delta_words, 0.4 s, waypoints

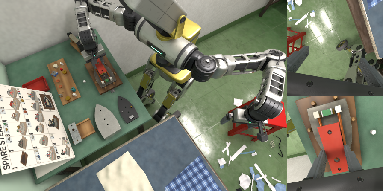R -269 761 562, 0 100 0, -87 0 -50, 39. L 405 716 196, 0 100 0, -99 0 16, 110. Base. Camera 863, -1 90 43, 100 1 0

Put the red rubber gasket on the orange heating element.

R down 9 tipaway 0 close 10 B500500500
